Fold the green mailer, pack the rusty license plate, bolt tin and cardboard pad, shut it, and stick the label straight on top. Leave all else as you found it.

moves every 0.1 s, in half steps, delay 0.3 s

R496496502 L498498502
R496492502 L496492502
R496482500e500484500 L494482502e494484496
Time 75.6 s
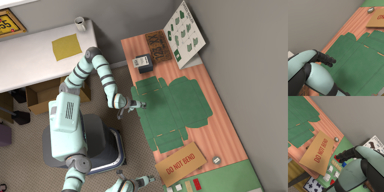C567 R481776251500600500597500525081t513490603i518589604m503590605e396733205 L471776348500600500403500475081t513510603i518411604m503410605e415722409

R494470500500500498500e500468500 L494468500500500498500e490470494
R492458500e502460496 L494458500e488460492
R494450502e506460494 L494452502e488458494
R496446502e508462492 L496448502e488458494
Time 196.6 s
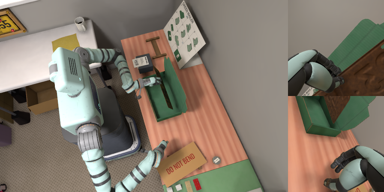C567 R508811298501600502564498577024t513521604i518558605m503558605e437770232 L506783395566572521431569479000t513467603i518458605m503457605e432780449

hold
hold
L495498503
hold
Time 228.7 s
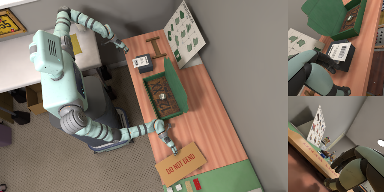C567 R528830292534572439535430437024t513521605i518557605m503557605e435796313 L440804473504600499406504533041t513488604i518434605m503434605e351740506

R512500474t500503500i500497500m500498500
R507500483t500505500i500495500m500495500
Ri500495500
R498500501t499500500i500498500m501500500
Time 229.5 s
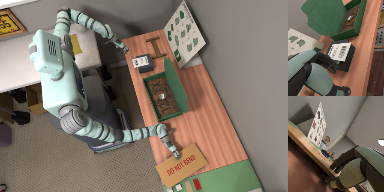C567 R531832286534572439535430437018t513525605i518555606m504556606e439793311 L440804473504600499406504533041t513488604i518434605m503434605e351740506

R495504503t501507499i500493499m500494499
R495506503t500505499i499494499m500496499
hold
hold
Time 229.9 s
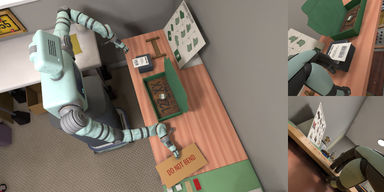C567 R531832287535571439535430438015t513527604i518554606m503556605e439793311 L440804473504600499406504533041t513488604i518434605m503434605e351740506

R498506499
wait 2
R498490499
R496476501500500500500
R496464501t501506498
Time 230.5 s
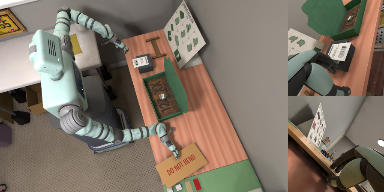C567 R531832287535571439535430438016t513528604i517555606m503558606e439793312 L440804473504600499406504533041t513488604i518434605m503434605e351740506

R498460501t501508498m500497500
R499456496t501508498i500495499m500498500
R503452488i500494498m500498500
R507448483t500507498i500492498m500497499
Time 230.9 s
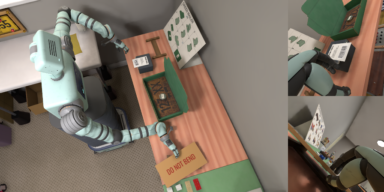C567 R531827288535571439535430438010t513529603i517552605m503553604e437795311 L440804473503600499406504533041t513488604i518434605m503434605e351740506

R510444480498500499500t500508497i500492497e508492479
R515444471t500509497i500492497m500497499e514488475
R519446464500500500500t501510496i500492497e517486476
R516442465506500502500t501510496i500491497m500497499e516486480
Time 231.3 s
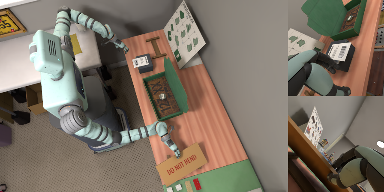C567 R532816286535571439535430438005t513533603i517550605m503550604e436795308 L440804473504600499406504533041t513488604i518434605m503434605e351740506

R513434470509500505500t501511496m500496498e517484484
R508426479516500509500i499490496m501495498e521484492
R504424487521500512500t502512496i499489496m501494498e523484498
R488432497519494512500t502513495i499488496
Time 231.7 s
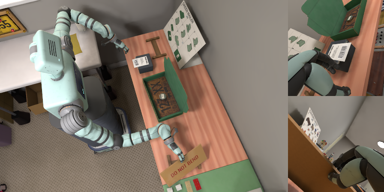C567 R536802278533574441536432436002t513535602i518549605m503550604e440791302 L440804473504600499406504533041t513488604i518434605m503434605e351740506

R471444506515488506500t502514494i499487495m500493497
R447466516506476500500t502516493i499486494m500492496
R430486528499466496500
R424496534497464495500t502518492i498485494m500492496
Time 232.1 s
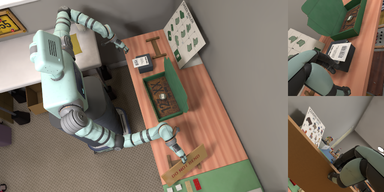C567 R535790277529583453543444429002t513535603i518549605m504550605e442789302 L440804473503600499406504533041t513488604i518434605m503434605e351740506

R428498540497462495500t503519491m500491496e413524456
R438498551499466496500t503520490i497485493e425514464
R445500561499472496500t504521489i499484492e441512481
R454500574499476496500e456514502
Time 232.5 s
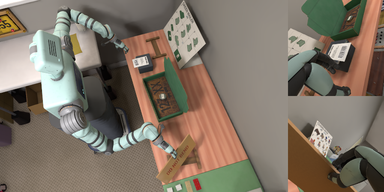C567 R521786284542582462558443442002t513535603i518548605m504550605e427797296 L440804473504600499406504533041t513488604i518434605m503434605e351740506

R460498582499480498500t503522489i501481491m501492496e470514516
R466496588499482498500t502523488m501490495e481512522
R472498590501482498500e488510526
R473498588501482498500e492510527
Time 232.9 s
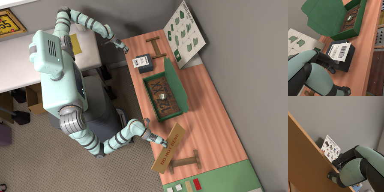C567 R510786299552580471567441456001t514535603i521548605m503549605e414800292 L440804473504600499406504533041t513488604i518434605m503434605e351740506

R472498590501482498500e494508527
R472496590501482496500e496508528
R474496588499480496500e498506529
R474496588499480498500e500506527
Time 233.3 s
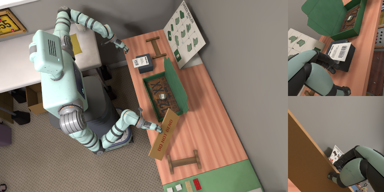C567 R503785322557579478572439467001t513535603i516548605m504548604e410803299 L440804473504600499406504533041t513488604i518434605m503434605e351740506

R473496588501482498500e504504530
R473496588501482498500e506504531
R476496589499480498500e518500524
R483494589499480498500e532494518
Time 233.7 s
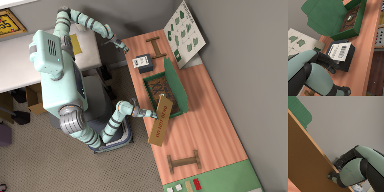C567 R498785340561578485574437477001t513535603i516548605m504548604e410804303 L440804473504600499406504533041t513488604i518434605m503434605e351740506

R490496585501480498500e534494520
R502496580501474496500e535492514
R514496575499468496500m500490494e536490506
R526496568499464496500e545484494
